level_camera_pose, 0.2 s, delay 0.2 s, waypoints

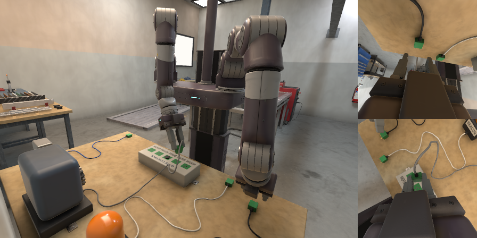R 7 293 593, 27 82 -50, -86 -3 -51, 25. L 251 367 442, 34 82 47, -81 0 59, 48. Base. Camera 436, 1 30 95, 100 -3 0
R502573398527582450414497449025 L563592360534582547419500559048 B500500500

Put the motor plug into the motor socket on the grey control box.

R504577398540575448421500439000 L563592360533582546419500559048
